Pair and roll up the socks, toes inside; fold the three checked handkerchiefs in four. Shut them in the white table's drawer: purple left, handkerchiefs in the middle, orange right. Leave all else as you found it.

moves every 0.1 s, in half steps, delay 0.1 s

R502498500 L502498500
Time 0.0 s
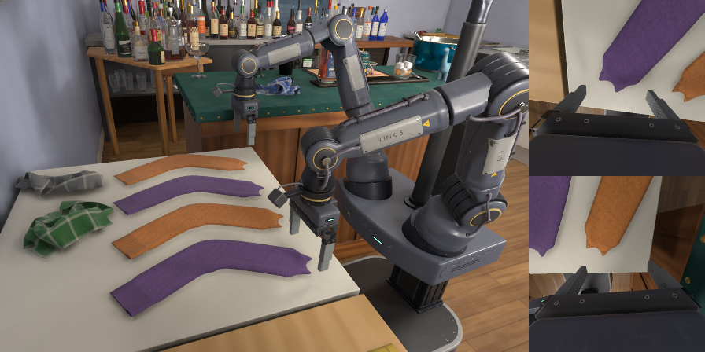C530 R489613509500600500460500591110e559533537 L529624389500600500460500592110e601536392

E510497
E534491
E567482
E600473
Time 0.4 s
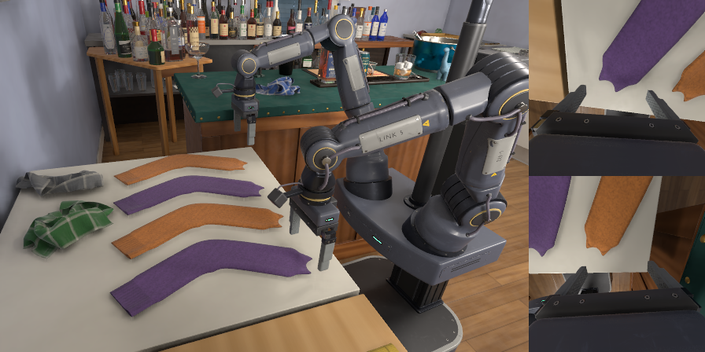C530 R489613509500600500460500591110e559533537 L529624389500600500460500592110e601536392

E623467
E631465
E624467
E601473
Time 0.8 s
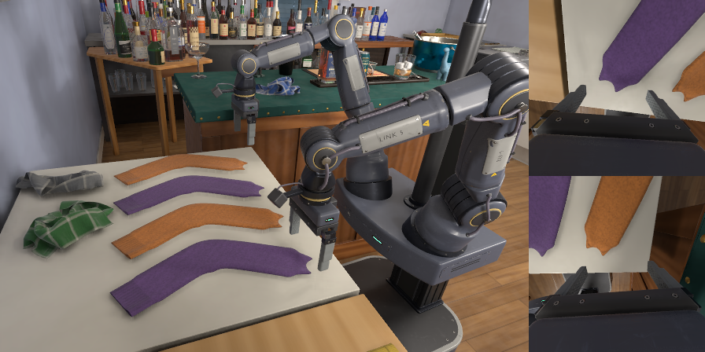C530 R489613509500600500460500591110e559533537 L529624389500600500460500592110e601536392

E565482
hold
hold
hold
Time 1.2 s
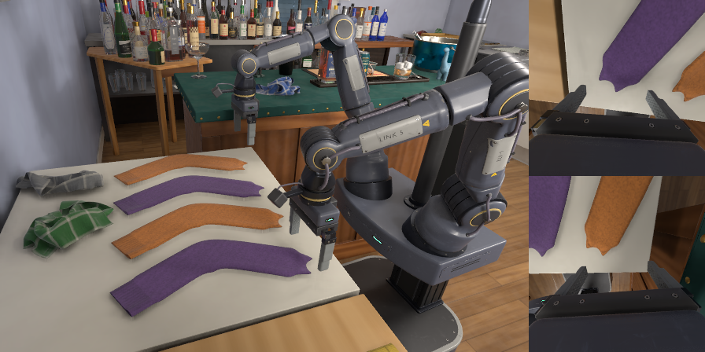C530 R489613509500600500460500591110e559533537 L529624389500600500460500592110e601536392

hold
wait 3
E491500
E471500
E443500
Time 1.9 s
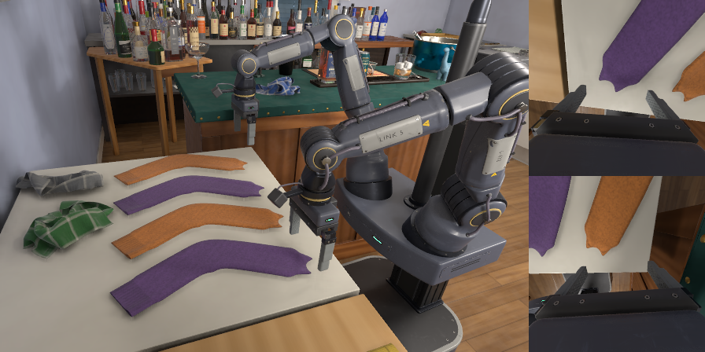C530 R489613509500600500460500591110e559533537 L529624389500600500460500592110e601536392

E413500
E386500
E364500
E346500
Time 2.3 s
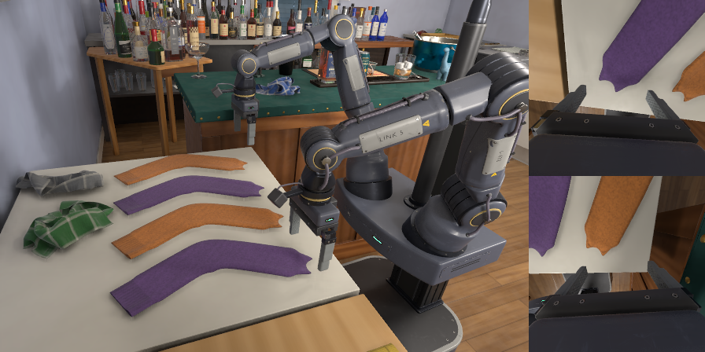C530 R489613509500600500460500591110e559533537 L529624389500600500460500592110e601536392

E336500
E330500
E333500
E343500
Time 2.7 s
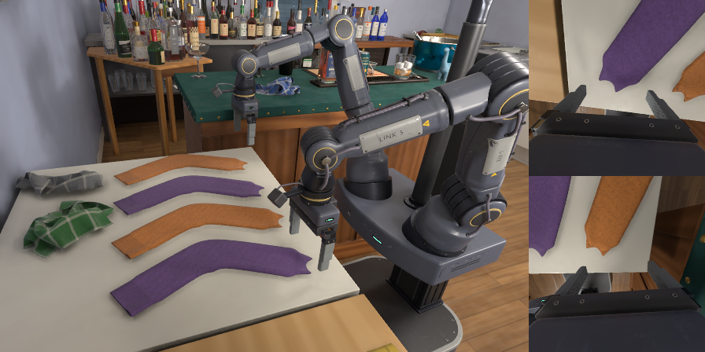C530 R489613509500600500460500591110e559533537 L529624389500600500460500592110e601536392

E360500
E383500
E412500
E443500
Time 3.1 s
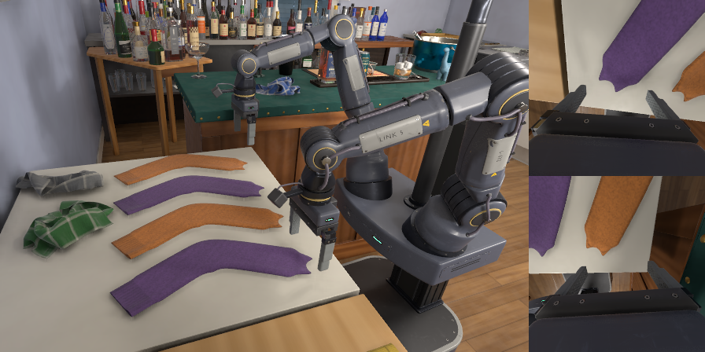C530 R489613509500600500460500591110e559533537 L529624389500600500460500592110e601536392

hold
hold
hold
hold
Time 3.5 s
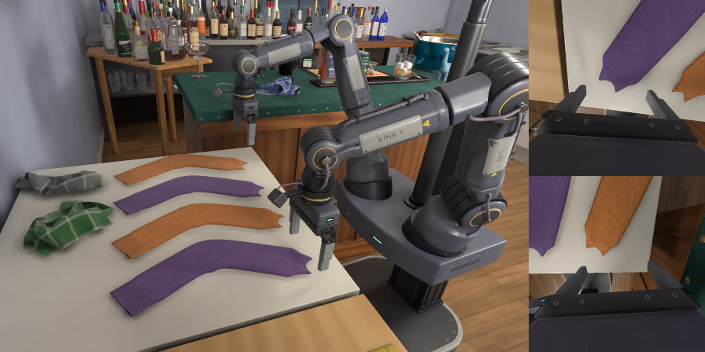C530 R489613509500600500460500591110e559533537 L529624389500600500460500592110e601536392

hold
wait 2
E509502
E532507
E564513
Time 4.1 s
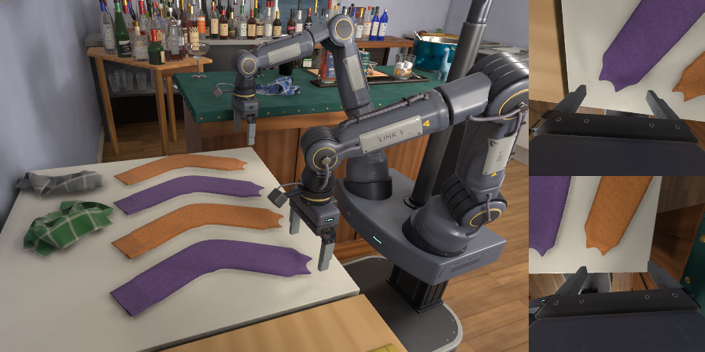C530 R489613509500600500460500591110e559533537 L529624389500600500460500592110e601536392

E598520
E624525
E638527
E640528
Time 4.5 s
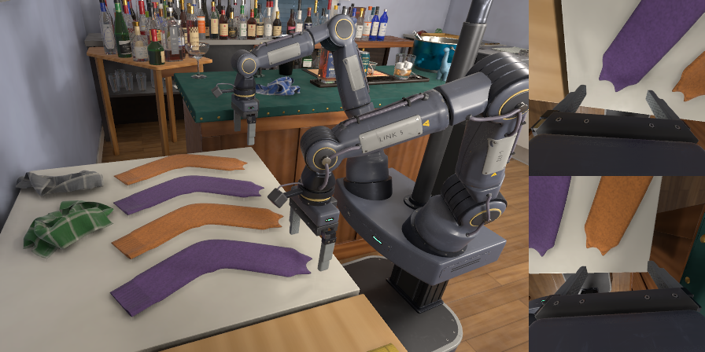C530 R489613509500600500460500591110e559533537 L529624389500600500460500592110e601536392

E628525
E604521
E569514
hold
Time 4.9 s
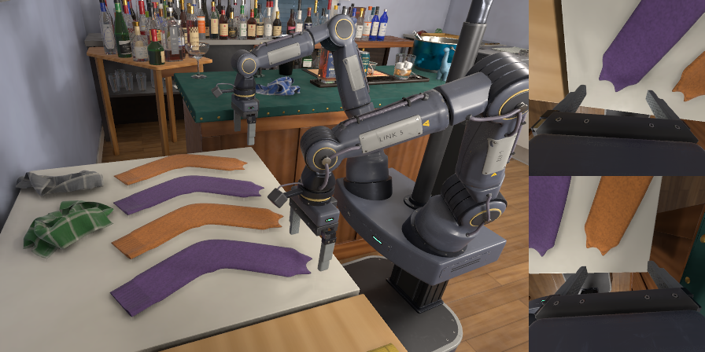C530 R489613509500600500460500591110e559533537 L529624389500600500460500592110e601536392

hold
hold
hold
hold
hold
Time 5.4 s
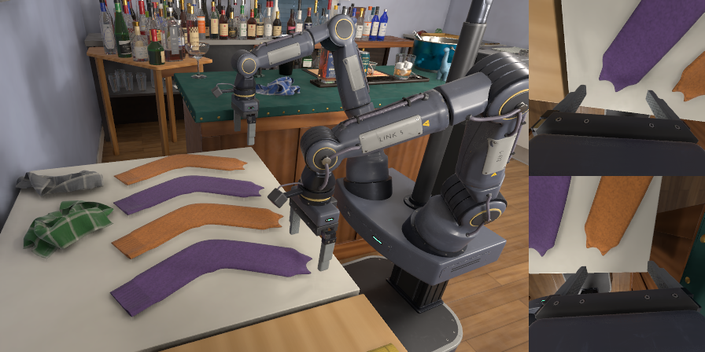C530 R489613509500600500460500591110e559533537 L529624389500600500460500592110e601536392

hold
R502494501 L502496501
R502484501e498486499 L502484501e498486499
R503470499e498468499 L502468501e498470499
R503456499e498458499 L503456499e498458499
R502446501e500456500 L503448499e500456500
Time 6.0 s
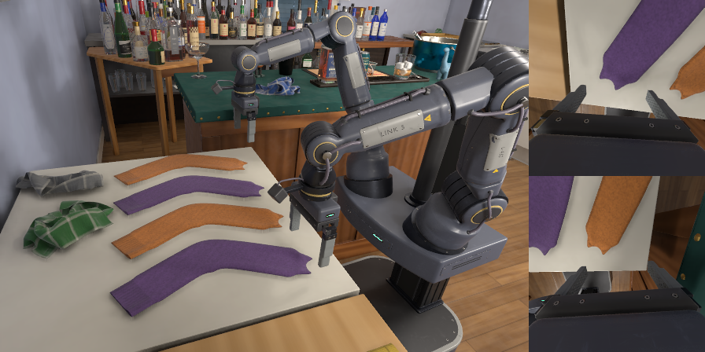C530 R489609509500600500460500591110e560530537 L529621389500600500460500592110e601533392

R502446501e500456500 L503448499e500456500
R503452499e498458499 L502452501e500458500
R501456498e498460499 L502458501e497460501
R500460500e498460499 L502460501e497462501
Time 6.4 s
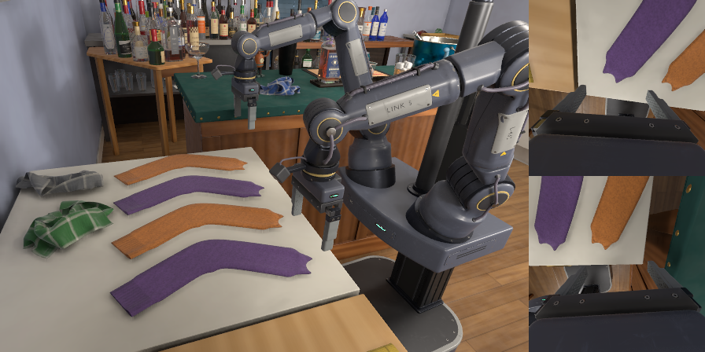C530 R489597509500600500460500592110e560519537 L529609389500600500460500592110e602521392

R502458501e498460499 L502458501e498460499
R502460501e498458499 L502460501e498460499
R502460501e498460499 L503460499e498460499
R503458499e498458499 L502458501e498460499
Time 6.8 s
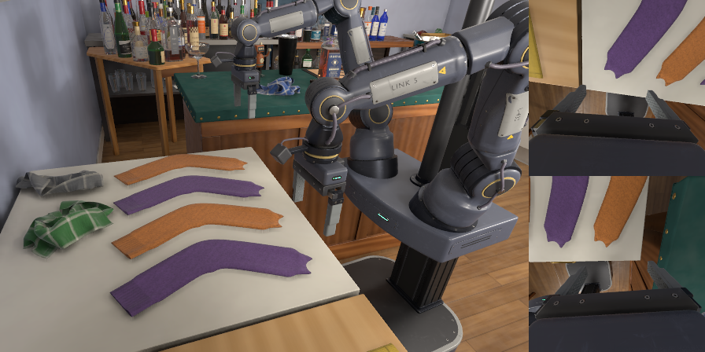C530 R489590509500600500460500592110e560512537 L529601389500600500460500592110e602514392

R502462501e498460499 L502462501e496460499
R502474501e496464499 L502474501e494466498
Le494484498
hold
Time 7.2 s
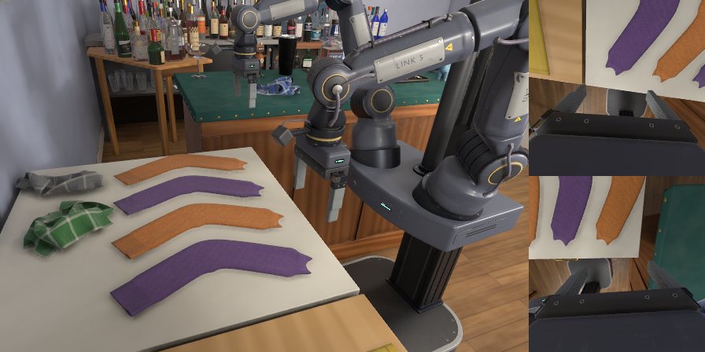C530 R489582509500600500460500591110e559503536 L529594389500600500460500592110e601505392

hold
hold
hold
B501499500
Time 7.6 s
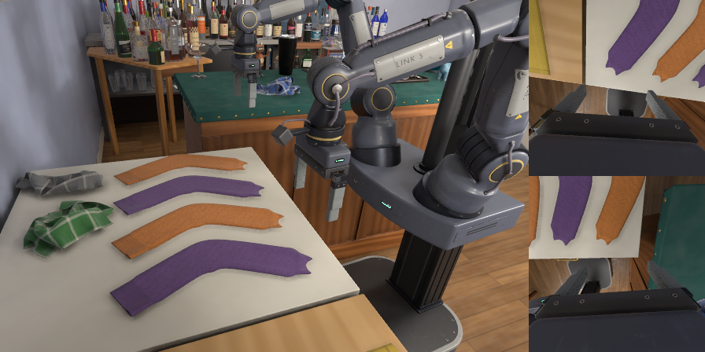C530 R489582509500600500460500591110e559503536 L529594389500600500460500592110e601505392

B509496500
R502498501 B523490500
L496502499 B537484500
B546480500
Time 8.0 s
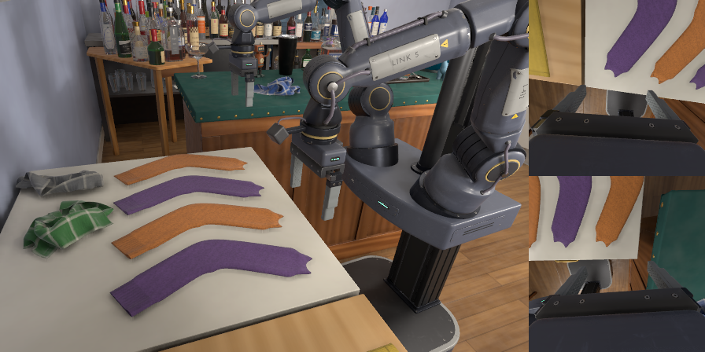C530 R483582509500600500460500591110e550503536 L522594389500600500460500592110e591505392

B550478500
B548479500
B541482500
B529487499
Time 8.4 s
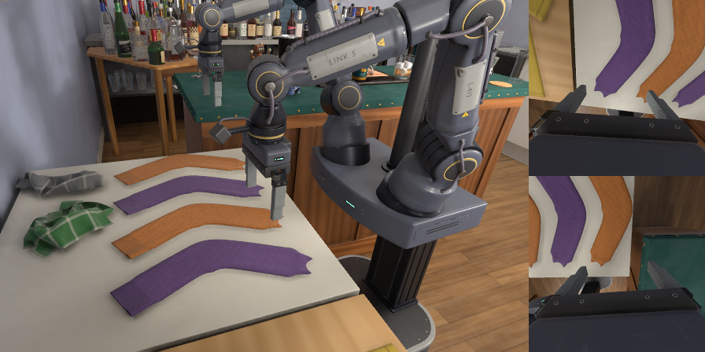C530 R458583509500600500460500591110e528503536 L498594389501600500460500592110e569505392

L506496500 B514494499
hold
hold
hold
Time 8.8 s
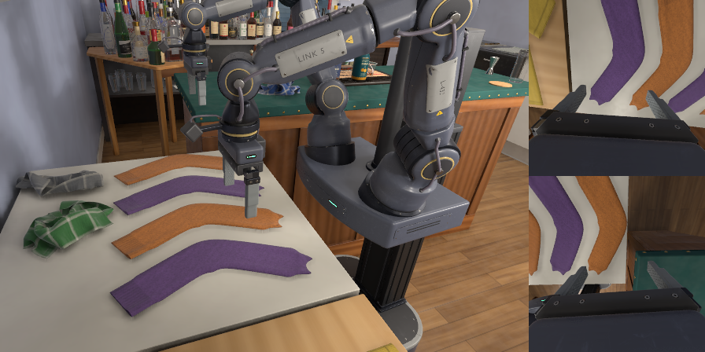C530 R453582509500600500460500592110e524503537 L493594389500600500460500592110e566505392

hold
hold
hold
hold
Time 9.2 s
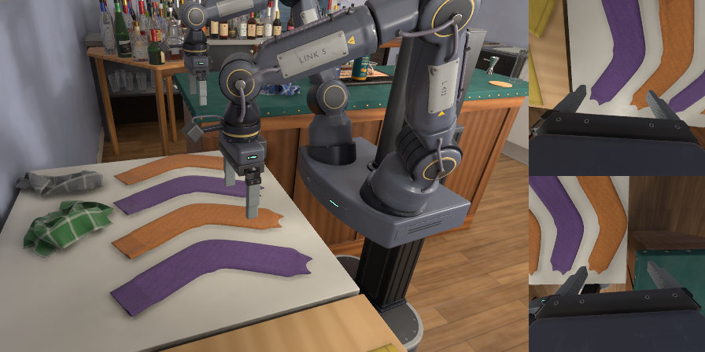C530 R453582509500600500460500592110e524503536 L493594389500600500460500592110e565505392

R513504487497496501497 L483500513499500502497
R522510473497490503491 L463504528498500506490
R533516458494484506500 L442508542495498509500
R540520450493480508484 L429508548494498511484
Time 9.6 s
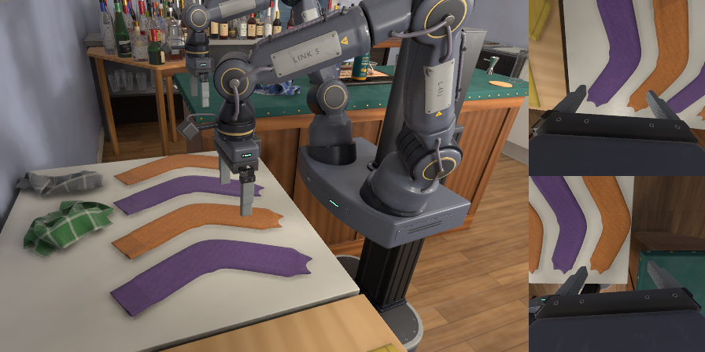C530 R456584506499600498455501590110e526502537 L487595393498600499460500591102e560507394

R544522445493478508500 L423510554494498511500
R543524447492476506492 L425512555496498511493
R544526445491474508500 L422514556496498513500
R544528445491476508492 L423516554493498515492
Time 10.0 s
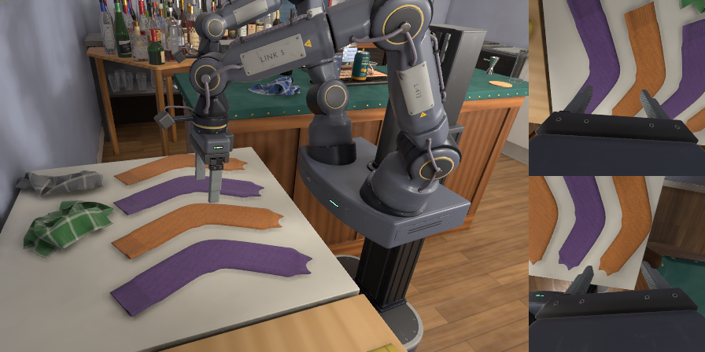C530 R463589495495600493443503582086e529501537 L473597403491600495458501591086e551510399

R544530445490474509500 L423520552493498515500
R543532447489474509492 L424522550493498515491
R543536447489472509500 L422524550495498515500
R543538447489470509491 L425524549494498517490
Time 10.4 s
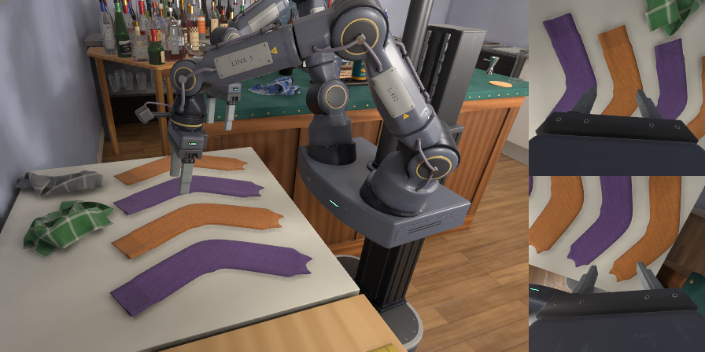C530 R472595484490598485428504569070e531500537 L455601414482598490457501590069e539517408

R542540451489470509500 L428528545492498516500
R539540454489470509491 L431530542492498516491
R538542456490468511500 L437532538492498516500
R535544459490468511493 L440532533492498516493
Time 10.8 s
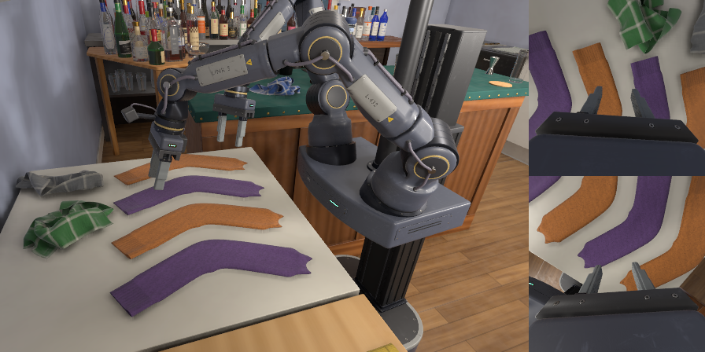C530 R482606472488596473413503549052e527501535 L437609425470594484455500589050e527528421

R531542464489472509500 L447532526492498516500
R527542469489476507500 L454532523495498515500
R526544473490480505500 L460534518496496513500
R523544476491486503496 L465536516494496511496
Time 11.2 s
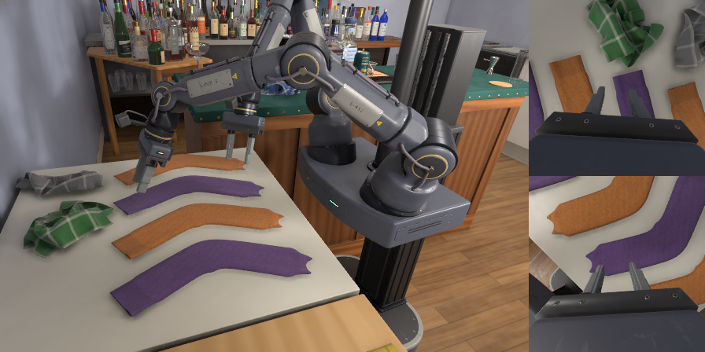C530 R487614465488593464405500531045e521503533 L427615431461590480454500589043e522536427

R520546479489486503500 L468540514494498511500
R518544483491488503500 L473540510495498509500
R515534488493490502500 L481534506497498508500
R511524491495492503500 L489524503498498506500
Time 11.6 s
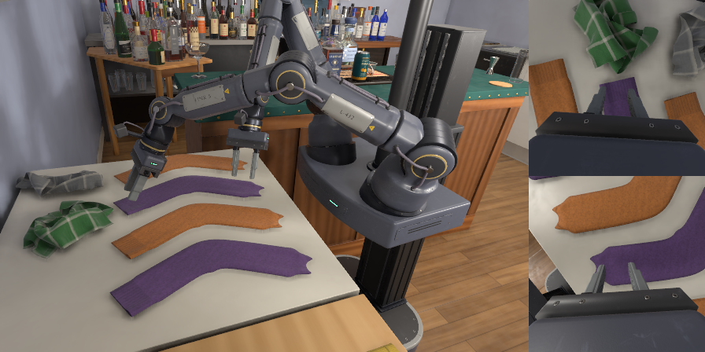C530 R492625460491589456402500520041e510508528 L419625434455586475451500587039e517548434

R506512496 L496510501
hold
hold
hold
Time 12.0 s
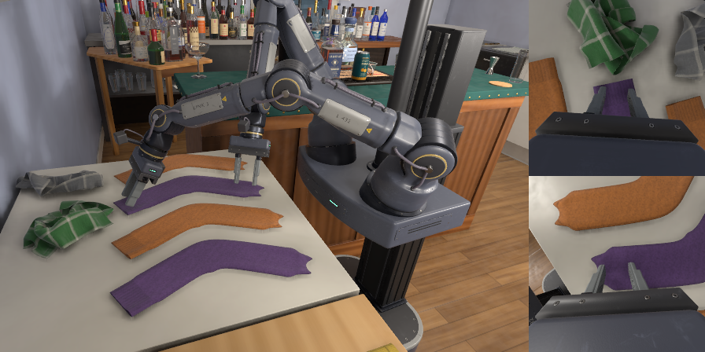C530 R492628459491588454402500518041e508509526 L418628434454585474451500587039e517549435

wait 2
L503496497
R503498499
hold
L504498499
hold
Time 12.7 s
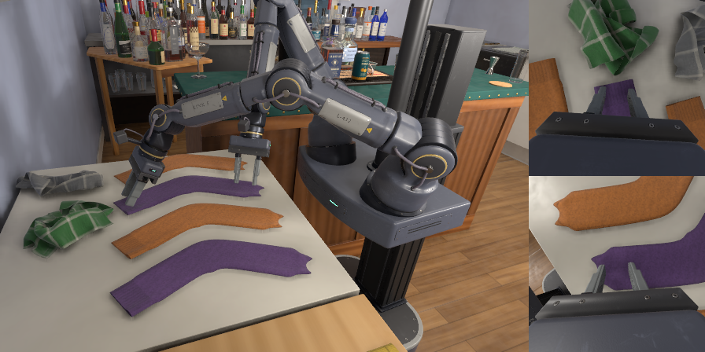C530 R492628460491588454402500518041e508509526 L418627434454585474451500587039e517549434

hold
R503504499 L503504499
R503510499 L503508499
R503512499 L503512499
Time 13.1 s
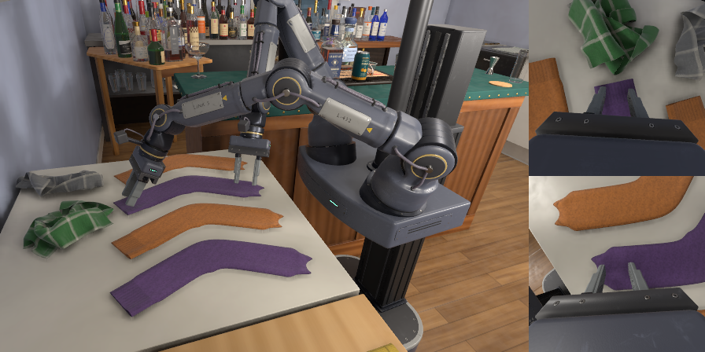C530 R492628460491588454402500518041e508509526 L418628434454585474451500587039e517549435

R502510501 L503510499
R503506499 L503506499
R503502499 L503500499500500500497
R503500499500500500497 L503498499500500500508
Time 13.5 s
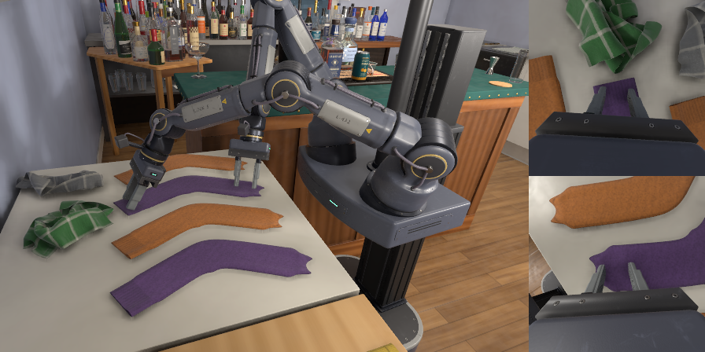C530 R492630460491588454402500518041e506510524 L418630434454585474451500587039e516550435

R502498501500500500509
hold
hold
hold
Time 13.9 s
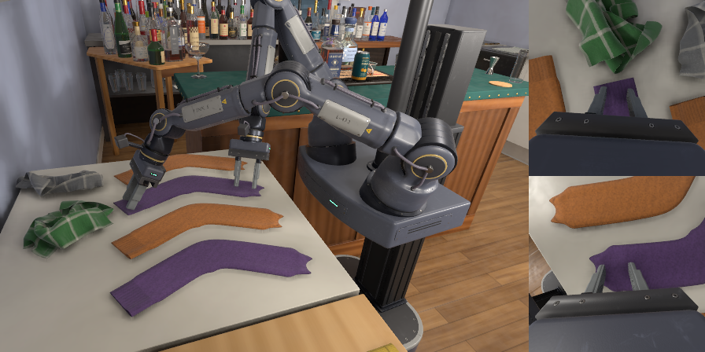C530 R492630460491588454402500518039e506510524 L418630434454585474451500587037e516550435

hold
hold
R503502499 L502502501
R503506499 L502506501
L503504499
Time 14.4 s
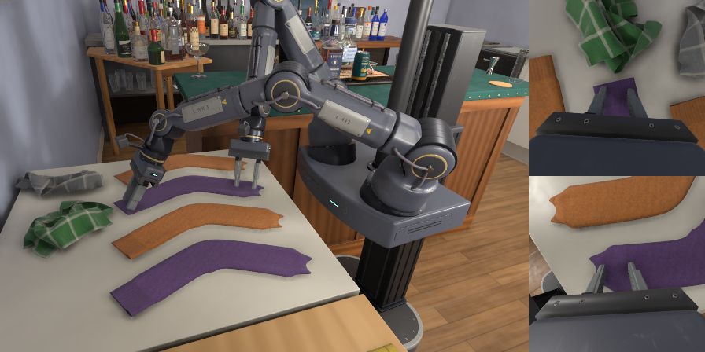C530 R492631460491588454402500518040e506510523 L418630434454585474451500587037e516550435

L503504499
hold
hold
R503504499500500500492 L503504499500500500494
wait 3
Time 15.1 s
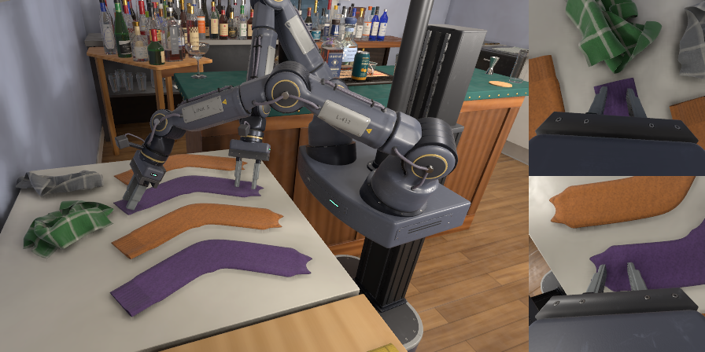C530 R492631459491588453402499518032e506510523 L418630434454585474451500587031e516550435

hold
hold
R503504499501500498495 L503504499500500500494
hold
hold
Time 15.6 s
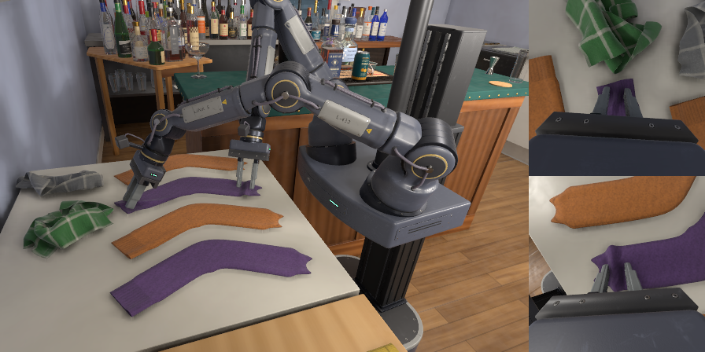C530 R492631459492588453402500518027e505510524 L418630434453584474451500587025e516550435

hold
R502504501500500500494 L503504499501500498495
hold
hold
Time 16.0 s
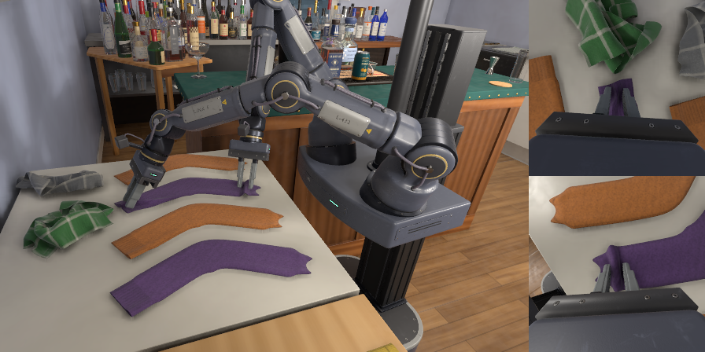C530 R492631459491588453402500518022e505510524 L418630434454585474451500587020e516550435

hold
R503504499502500501494 L504504499500500500494
hold
hold
R502504501501500498500 L503504499
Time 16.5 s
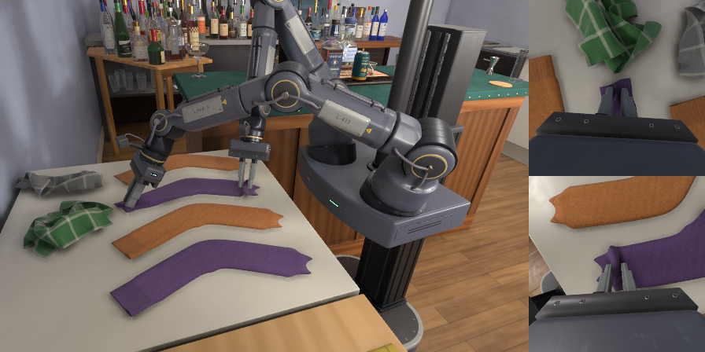C530 R492631459491588454402499518016e506510523 L418630434454585474451500587015e516550435

R502504501501500498494 L503504499500500500495
hold
R504504499
hold
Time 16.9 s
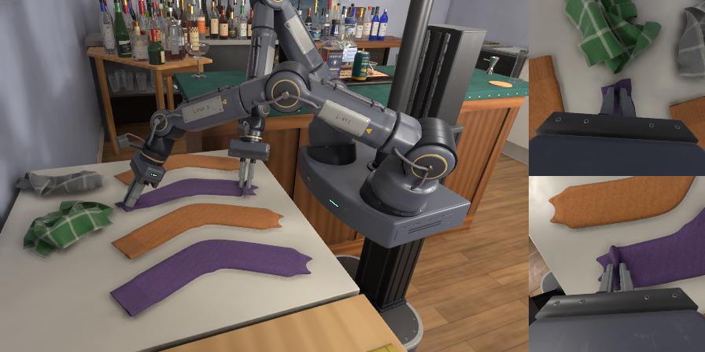C530 R492631459491588454402500518010e505510524 L418630434453584474451500587010e516550435

R504504499500500500497 L504504499501500498497
hold
L503504499500500500503
hold
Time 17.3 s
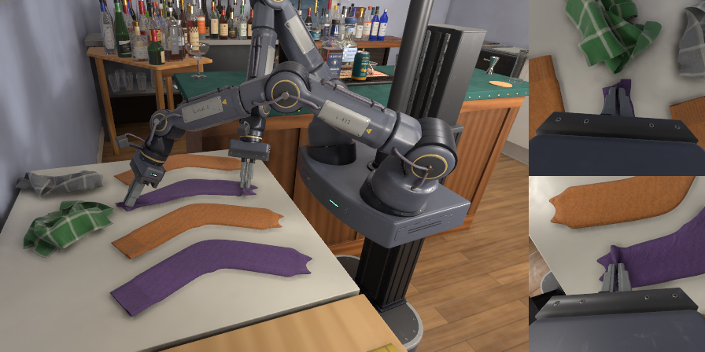C530 R492631459491588453402499518005e505510524 L418630434453584474450500587004e516550435

R503504499501500498495 L503504499501500498495
hold
hold
hold
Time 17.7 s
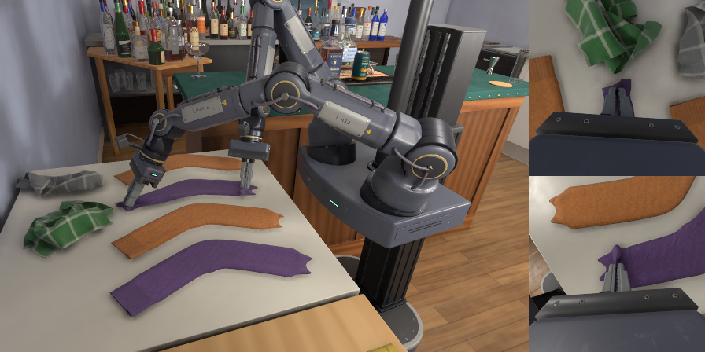C530 R492631459492588453402500518003e505510524 L418630434454585474451500587003e516551435

hold
L505504497500500500500
hold
hold
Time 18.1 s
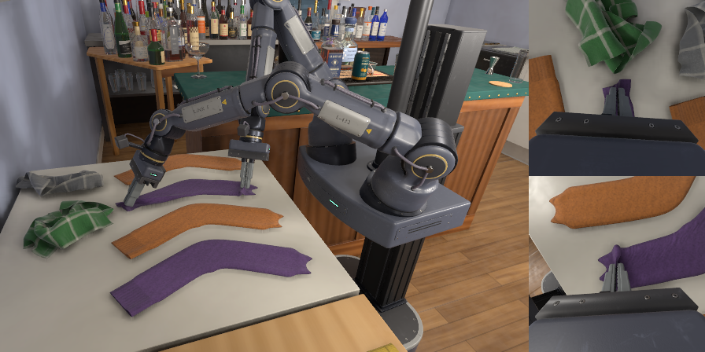C530 R492631459492588453402500518003e505510524 L418630434454585474450500587003e516550435

L503504499
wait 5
R504488501 L504488499
R504470499 L507472498
R503450497 L509448499
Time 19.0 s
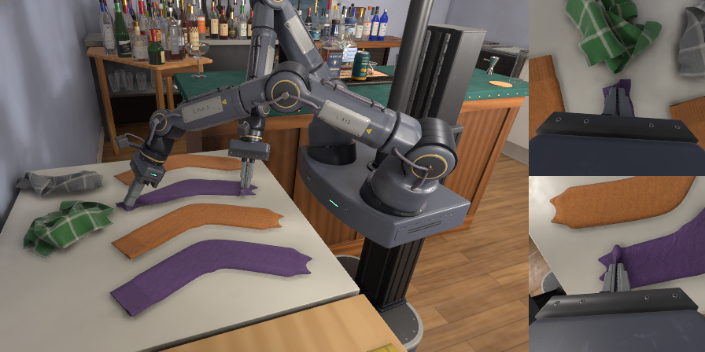C530 R492629460492588454402500518003e507509527 L418629434454585474450500587003e517549435

R504438495 L509434499
R506432494 L509430497
R508434490 L510434491
R508438482 L510436482
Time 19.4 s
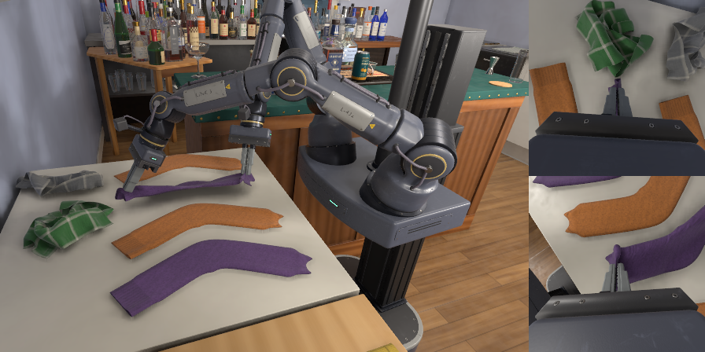C530 R493616459492588454402500518003e518505535 L420616434454585474451500587003e520540433

R511438474 L512436477
R515442469 L515442469
R516448465 L517446463
R515460469 L513458467
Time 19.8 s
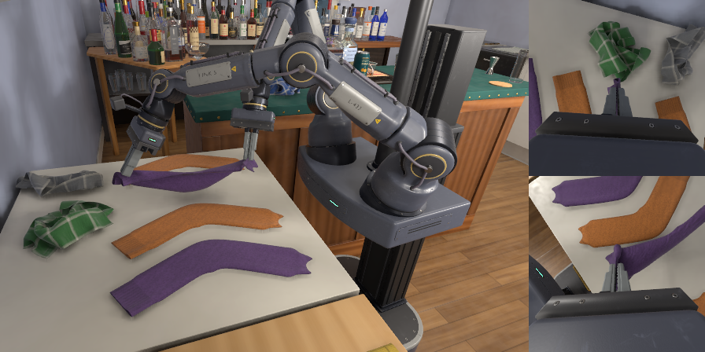C530 R495604454492588454402500518003e524503537 L422604429454585474450500587003e523534430

R510472476 L510472478
R506486487 L506486489
hold
hold
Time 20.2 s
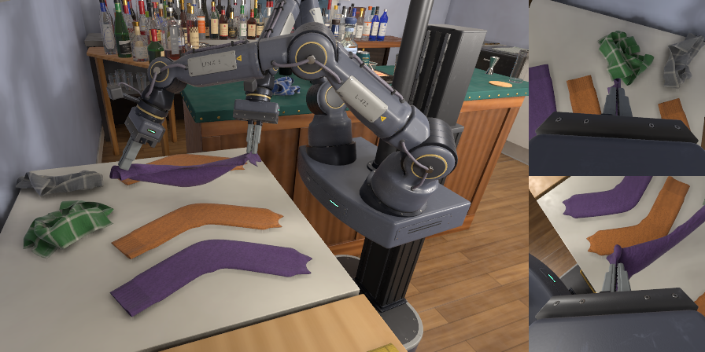C530 R497598449492588454402500518003e526502536 L423598424454585474451500587003e526530427

hold
hold
hold
R504500499
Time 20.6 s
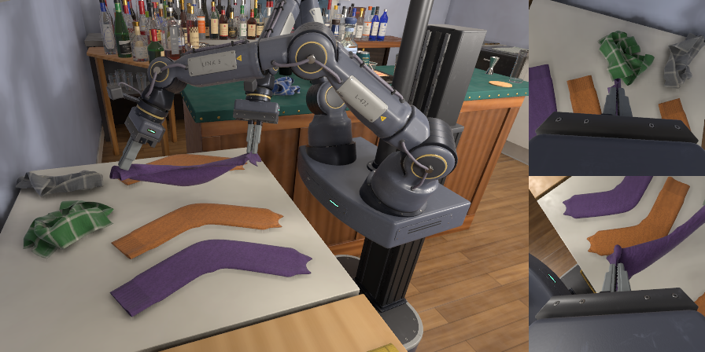C530 R497598449492588453402500518003e526502536 L423598424454585474450500587003e526530427

hold
R503500499
hold
hold
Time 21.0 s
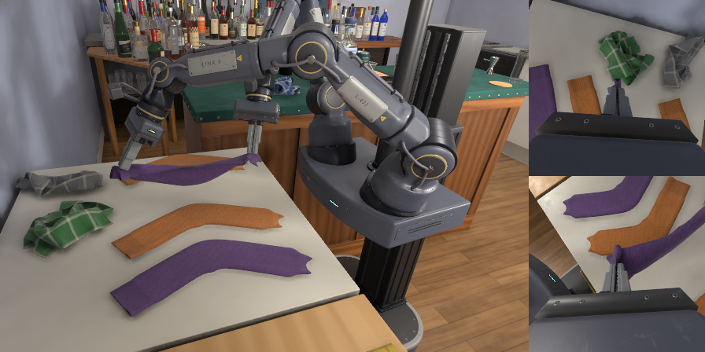C530 R497598449492588454402500518003e526502536 L423598424454585474450500587003e526530427

hold
hold
hold
R506498483 L506498481
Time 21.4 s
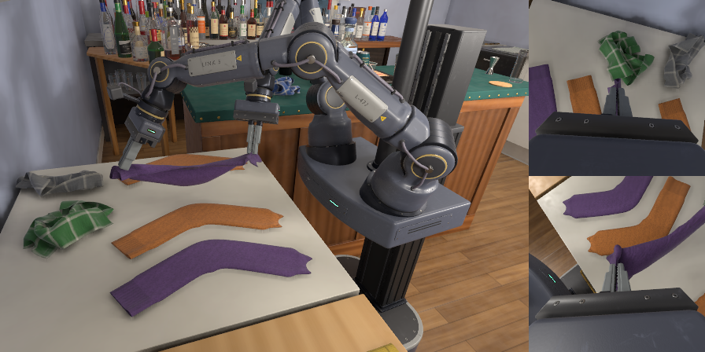C530 R497598449492588453402500518003e526502536 L423598424454585474450500587003e526530427

R510498463 L511498461
R513500443 L517500438
R514502433 L520500427
R516502427 L522502423e515484448
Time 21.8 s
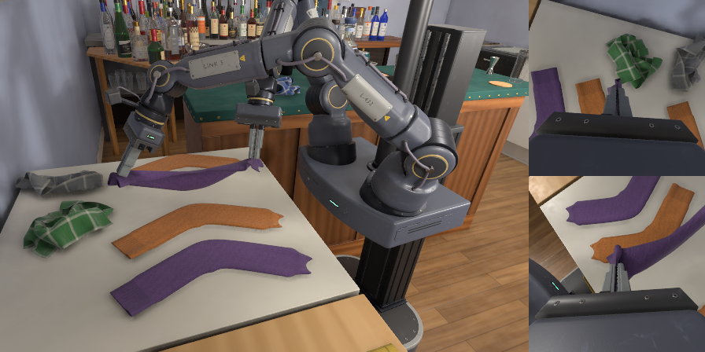C530 R499599438492588454402500518003e519503528 L426598412454585474450500587003e528526420

R517504425 L524504424
R519506426 L524504424
R520506429 L524506424
R522508427 L526508422
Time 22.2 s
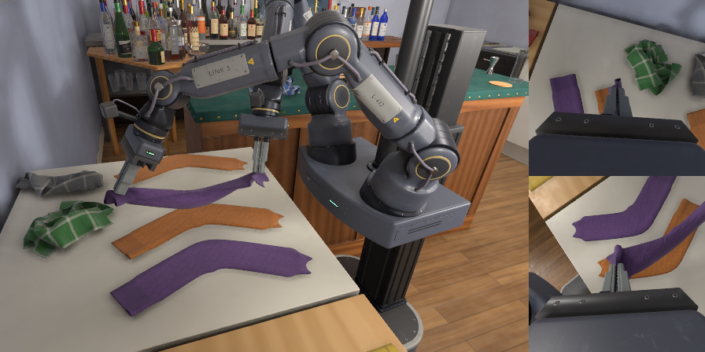C530 R502600422492588454402500518003e514504514 L431600396454585474451500587003e532523410

R522512429 L526512429
R522514442 L524512441
R518514458 L521514456
R516518465 L518518464
